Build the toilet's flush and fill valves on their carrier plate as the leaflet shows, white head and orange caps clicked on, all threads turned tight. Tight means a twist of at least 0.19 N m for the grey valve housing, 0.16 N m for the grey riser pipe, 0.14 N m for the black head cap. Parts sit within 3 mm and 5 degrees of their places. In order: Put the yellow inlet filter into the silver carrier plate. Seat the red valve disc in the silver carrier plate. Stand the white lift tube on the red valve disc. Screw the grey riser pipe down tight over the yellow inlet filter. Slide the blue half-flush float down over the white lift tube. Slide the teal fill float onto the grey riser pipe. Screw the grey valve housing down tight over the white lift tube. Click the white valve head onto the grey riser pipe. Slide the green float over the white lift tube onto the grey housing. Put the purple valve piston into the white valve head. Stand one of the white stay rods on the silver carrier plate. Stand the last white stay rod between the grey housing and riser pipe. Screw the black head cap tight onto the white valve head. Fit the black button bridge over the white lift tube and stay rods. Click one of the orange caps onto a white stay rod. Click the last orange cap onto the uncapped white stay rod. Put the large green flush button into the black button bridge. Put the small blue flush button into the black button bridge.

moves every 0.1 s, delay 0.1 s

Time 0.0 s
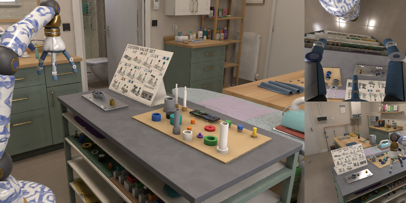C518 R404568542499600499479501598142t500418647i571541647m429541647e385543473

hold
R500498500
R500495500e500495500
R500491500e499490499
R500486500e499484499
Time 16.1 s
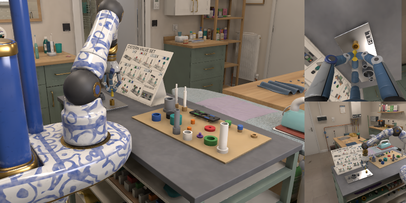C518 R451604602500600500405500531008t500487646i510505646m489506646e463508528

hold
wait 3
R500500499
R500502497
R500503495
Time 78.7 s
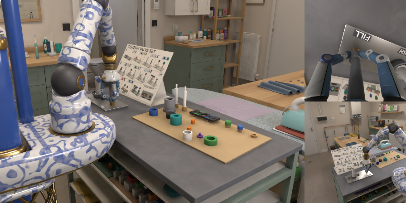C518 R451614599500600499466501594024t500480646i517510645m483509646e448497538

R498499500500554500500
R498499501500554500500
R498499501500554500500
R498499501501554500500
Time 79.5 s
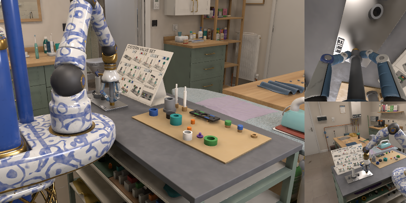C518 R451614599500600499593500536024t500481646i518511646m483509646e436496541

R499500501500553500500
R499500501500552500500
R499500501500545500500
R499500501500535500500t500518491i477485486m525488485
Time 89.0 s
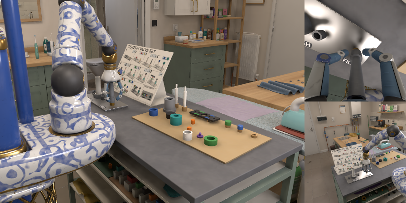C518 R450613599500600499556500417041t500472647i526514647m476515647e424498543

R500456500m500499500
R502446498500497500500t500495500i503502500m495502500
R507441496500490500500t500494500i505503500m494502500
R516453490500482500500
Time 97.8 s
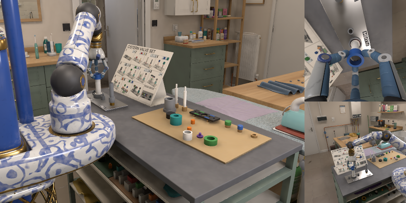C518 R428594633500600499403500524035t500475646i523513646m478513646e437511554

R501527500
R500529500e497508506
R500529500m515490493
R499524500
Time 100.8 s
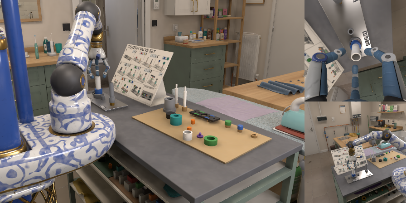C518 R429589632499600499404499528057t500463647i531518647m468518647e437510553

R540485465499505500500
R549500458499506500500
R549506457499507500500
R550508456499508499500
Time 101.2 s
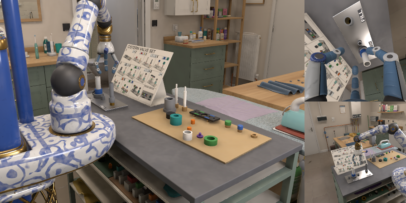C518 R445583617499600500406499535062t500461647i534519647m466519647e442497541

R550508457499509499500
R550507457499510500500
R550507457499510500500
R550507457500510499500
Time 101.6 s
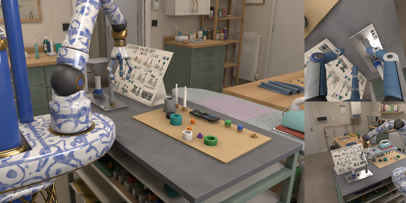C518 R465587598499600500412499548062t500461647i534519647m466519647e448489528

R549508457500510499500
R549508457499510500500
R549507458499510500500e507497486
R549507457499509499500
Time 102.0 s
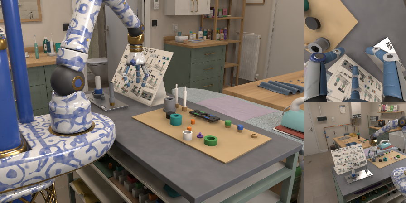C518 R485590579499600500420499560062t500461647i534519647m466519647e452486518

R549507457500509499500
R550507457499509499500
R550508457499508499500
R549508458500507500500
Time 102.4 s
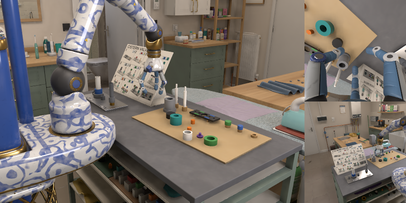C518 R506593560500600500428500570062t500461647i534519647m466519647e456485512

R548508458500507500500
R541515464500505499500
R532524472499504499500
R519526484
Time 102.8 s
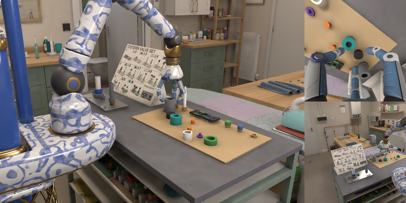C518 R523598544499600501435499576062t500461647i534519647m466519647e465488509

R508522494
R501515499
R500508501
R499504501
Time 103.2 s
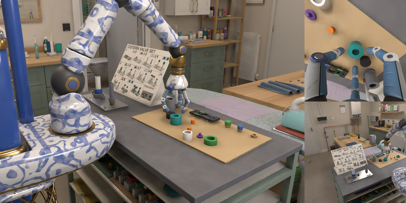C518 R527607541499600500436500577062t500461647i534519647m466519647e471492511

hold
hold
hold
R499510500
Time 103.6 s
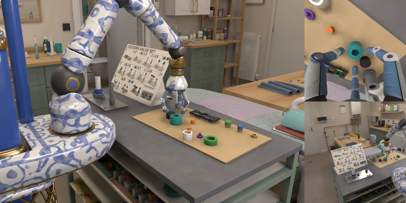C518 R526607541500600500436500577062t500461647i534519647m466519647e471492511

R498520500
R499524500
R499521500t500503500i497499500m503499500
R500514500t500505500i495498500m505497500
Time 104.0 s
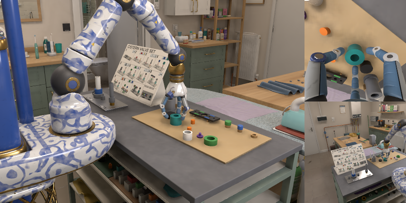C518 R526615541500600500436500577062t500461647i534519647m466519647e474494513

R500508500t500505500
R500504500t500505500i495497500m505497500
Rt500505500i496497500m505497500
Rt500505500i496497500m505497500
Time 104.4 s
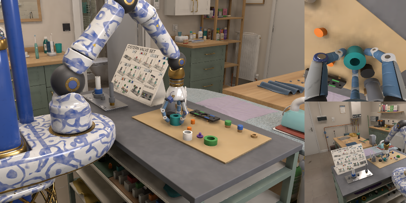C518 R526619541500600500436500577050t500468647i528517647m472516647e476496514

Rt500501500i498499500m502499500
Rt500505498i493496497m507496497
Rt500510496i487493495m513493495
R500498500t500514494i482490492m517490492
R498488501t500513495i483490493
R495477504
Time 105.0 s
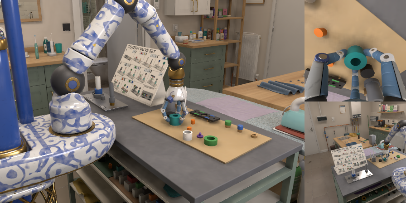C518 R526618541500600500436500577044t500470646i527516646m474515646e476496514

R482468513501498500500t500512496
R469465522500496500500m516491494
R457468530500494500500
R450473536500493500500
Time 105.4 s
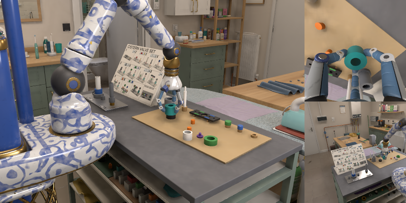C518 R519606546500600500434500575044t500471646i527515646m475514646e467490512

R446477538500491501500
R446479538500490501500
R445480539500489501500
R446480539500489501500e478496506
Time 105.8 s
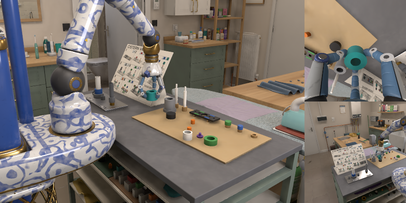C518 R498596562501600500425500566044t500471646i527515646m475514646e455485512

R446480539500489501500
R446480539500489501500
R446480539500490501500
R446481538500491500500
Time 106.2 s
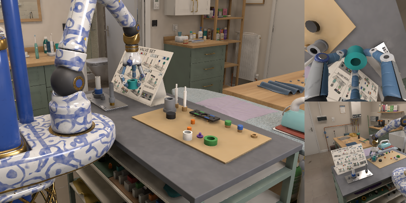C518 R476588579501600500415500553044t500471646i527515646m475514646e447483515

R449485536500493501500
R455491532501495501500
R468501523501497501500
R481510514
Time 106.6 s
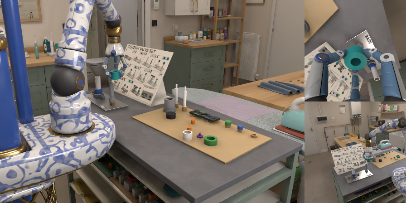C518 R455581595501600500410501544044t500471646i527515646m475514646e443485521

R492511506
R498508502
R500504500
hold
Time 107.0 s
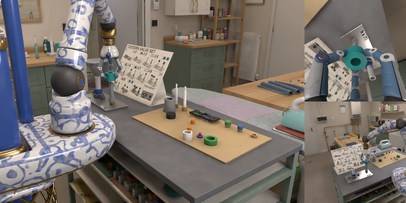C518 R450585599500600500410500543044t500471646i527515646m475514646e442487525

hold
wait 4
R500501500
R501503500m516492494
R501505500
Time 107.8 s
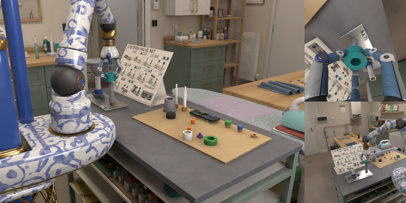C518 R450586599500600500410500543044t500471646i527515646m475514646e443487526

R501505501
R501505501
R500504500
R500504500
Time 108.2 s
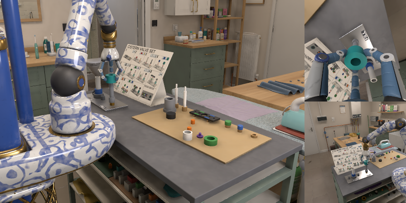C518 R451588600500600500410500543044t500471646i527515646m475515646e443488527

R500504500
R500504500
R500505500
R500504500
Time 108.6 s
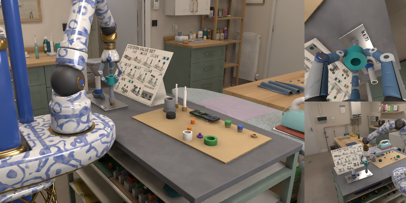C518 R451590600500600500410500543044t500471646i527515646m475515646e443488527

hold
hold
hold
R500506500
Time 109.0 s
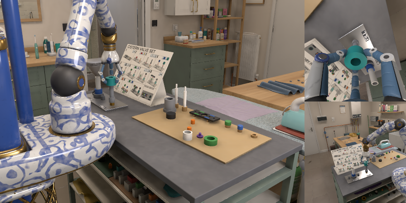C518 R451591600500600500410500543044t500471646i527515646m475515646e443489528

R500513500499500500500
R500519500
R500521499
R500523499
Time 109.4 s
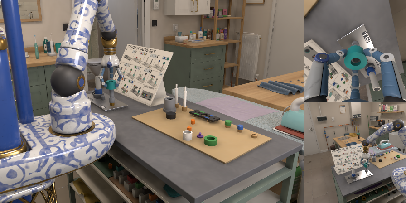C518 R451597600500600499410500543044t500471646i527515646m475515646e444490530

R500522500
R500518500
R500513500
R500508500
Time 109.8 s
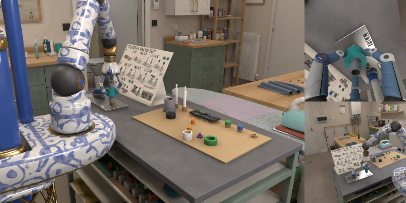C518 R451605599500600499410500543044t500471646i527515646m475515646e445493534

R500504500
hold
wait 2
R501500500t500506498i491495497m508496497
R501500500500501500500t500500501i499500500m501500500
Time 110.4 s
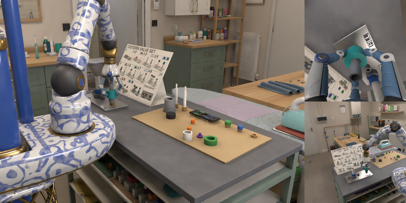C518 R451607599500600499410500543044t500471646i527515646m475515646e446494535

R500500500500502500500t500499500i501500500m499500500
R500499500500502500500t500499500i501501500m499501500
Rt500498499i501501500m498501500
Rt500497500i502501500m498501500
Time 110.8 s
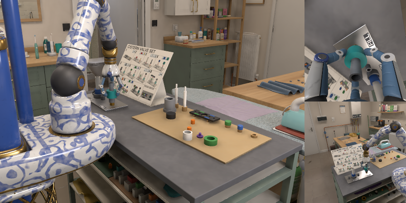C518 R451607600500600499411500545048t500469646i529516647m473516646e446494535

Rt500494500i504502500m495503500
hold
hold
Rm498501500
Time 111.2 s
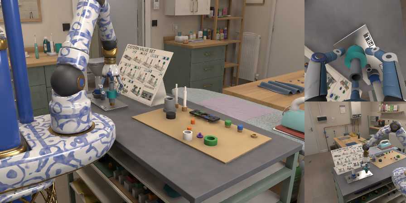C518 R451607600500600499411500545059t500462646i533519647m468519647e446494535

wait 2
R500489499
R500475499t500498500i502501500m498501500
R503460498
R511453497i501501500
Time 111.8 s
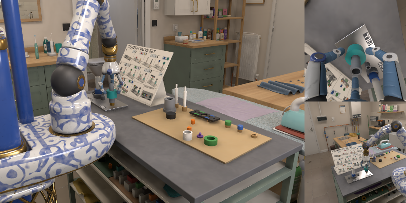C518 R451602599500600500411500545060t500462646i533519647m467519647e445492533

R531467492500501500500
R552487488
R564502486
R566507485500501500500
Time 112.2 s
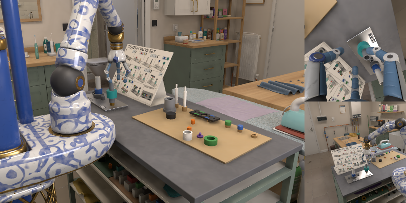C518 R463589596500600500411500546063t500461646i534520647m466520647e447488525

R566509484500502500500e522506501
R566509484
R566510485500501499500
R565510485500502499500
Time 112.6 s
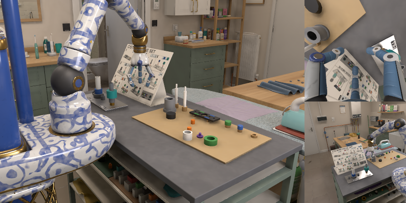C518 R490592589499600500412499547063t500461646i534520647m466520647e457491525

R560509486
R553509487
R539510490
R525510494
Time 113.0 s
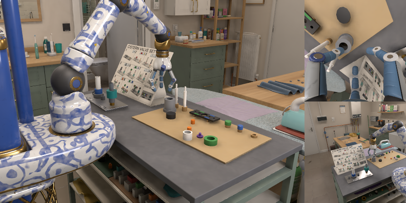C518 R515597582499600500413499549063t500461646i534520647m466520647e469497525

R512509498
R503507500
R500504500
hold
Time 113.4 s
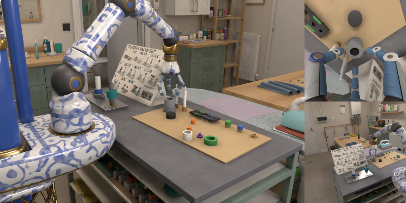C518 R522600580499600500413499549063t500461646i534520647m466520647e474500526

hold
hold
R500507500
R501516499
R502523499
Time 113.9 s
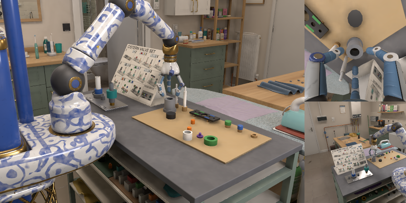C518 R522602580500600500413500549063t500461646i534520647m466520647e474501526

R501525499
R500521500
R500516500t500502500i497498500m502499500
R500509500t500504500i496497500m504498500
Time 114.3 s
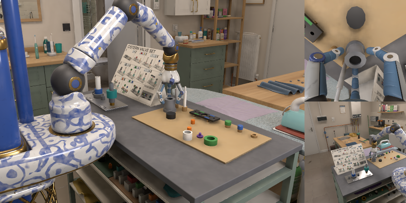C518 R522611580499600500413500549063t500460646i534520647m466520647e477504529

R500506500t500504500i496497500
Rt500504500i495497500m504497500
Rt500504500i495498500m504497500
Rt500504500i495498500m504497500
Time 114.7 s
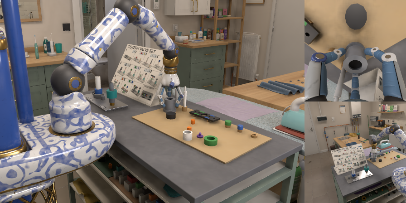C518 R522615580500600500413500549054t500465646i530517647m469518647e478506529

Rt500501500i499500500m500501500
Rt500505498i492495497m508496497
Rt500512496i484491493m516491494
R500498500t500516495i478487490m522487491
R499489500i479488491
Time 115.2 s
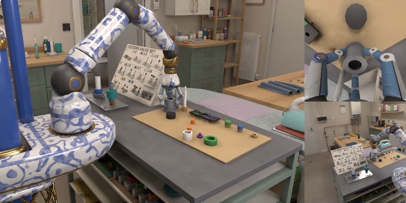C518 R522614580500600500413500549049t500467646i527515646m471516646e477506529

R495478500
R482468499500497500500t500516495i480490492
R467464500500493500500
R452468502500487500500
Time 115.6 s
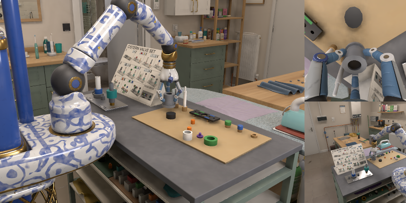C518 R519606580500600500412500547048t500468646i527515646m472516646e474501527

R443475506500483500500
R440478513499479500500
R442478521499477500500
R443478529499475501500
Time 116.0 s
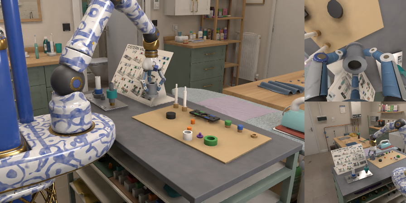C518 R498595584501600501403500526048t500468646i527515646m472516646e461491522

R446478532500474501500e482499509
R447478534500473500500
R447478535500473500500
R448479535500474501500
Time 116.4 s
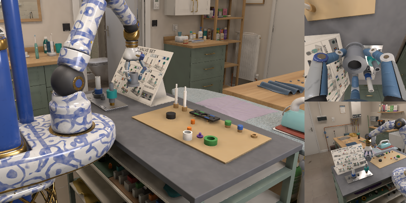C518 R475585598501600500401501489048t500468646i527515646m472516646e453490525

R449479535500474501500
R448478535500475500500
R448478535500477500500
R448482535500480500500
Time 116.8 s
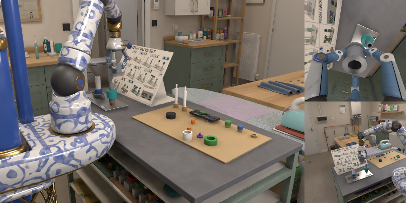C518 R454576613500600500412500452048t500468646i527515646m472516646e449494534

R449487535501483501500
R455503531501489501500
R465518525501494500500
R480524515
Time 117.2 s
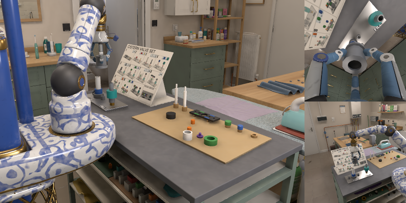C518 R433572628500600500426500432048t500468646i527515646m472516646e443504547

R492522506
R499515501
R501509500
hold
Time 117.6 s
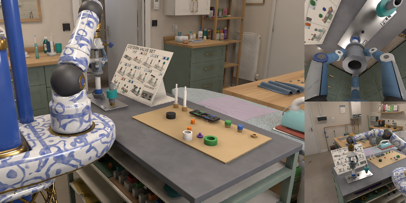C518 R428581632500600500428500431048t500468646i527515646m472516646e440509552

R501501499
hold
hold
hold
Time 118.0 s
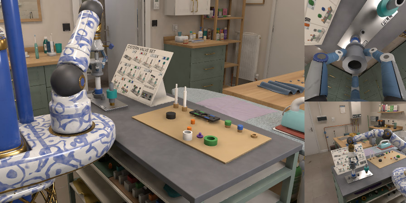C518 R428582632500600500428500431048t500468646i527515646m472516646e441508552

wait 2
R501508500m520487492
R501518500
R501527500
R501531500
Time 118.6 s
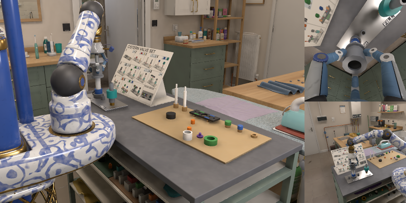C518 R428587632500600500428500431048t500468646i526515646m471516646e441509552

R500527500
R500519500
R500511499
R500506499
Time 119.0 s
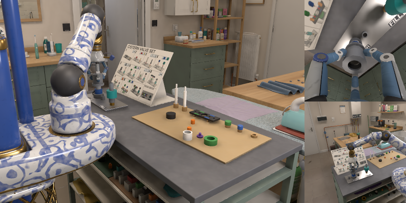C518 R428597632500600500428500431048t500468646i526515646m471516646e442512554

hold
R500500500
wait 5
R500500500
R500501500501500501500
R500503500
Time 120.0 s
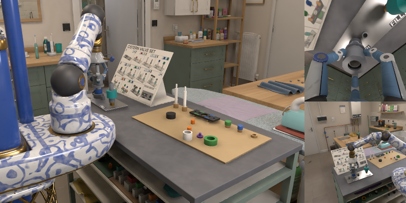C518 R428598632500600500428500431048t500468646i526515646m471516646e442512555

R500504500
R500506500
R500506500
R500505500
